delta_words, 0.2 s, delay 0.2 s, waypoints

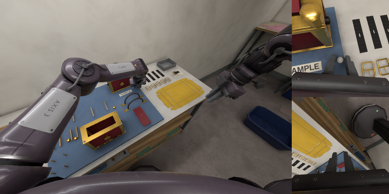R 300 371 302, -34 94 3, -9 0 -100, 17. L -70 556 577, -13 88 45, 96 0 28, 25. Base. Head 0 50. Camera 586, 0 77 64, 100 0 0

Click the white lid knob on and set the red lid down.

R right 0 tipaway 0 L right 0 tipaway 0 close 25 B500500500 E500497
